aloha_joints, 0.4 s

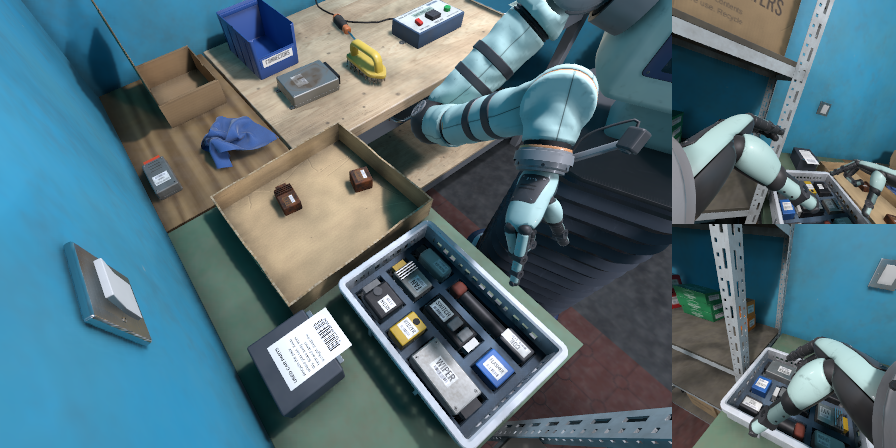R joints 29 32 -18 134 63 -116 122, 445 -131 1106, 24 55 -80, 92 -39 1, 60, tips 13 -10 103, 12 89 104, 5 37 62. L joints 44 53 -29 108 109 -40 51, 489 74 1205, -17 -92 -37, -95 25 -18, 81, tips 13 10 103, 18 -89 104, 3 -89 105. Torso joints 345. Base. Camera 740 -234 1525, -42 -33 -84, -52 85 -7
[0.762, 0.925, -0.512, 1.879, 1.899, -0.694, 0.896, 1.00, 0.013, 0.010, 0.103, 0.018, -0.089, 0.104, 0.003, -0.089, 0.105, 0.505, 0.558, -0.310, 2.347, 1.108, -2.033, 2.122, 0.75, 0.013, -0.010, 0.103, 0.012, 0.089, 0.104, 0.005, 0.037, 0.062, 0.345, 0.000, 0.000, 0.000]

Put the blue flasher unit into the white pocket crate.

done
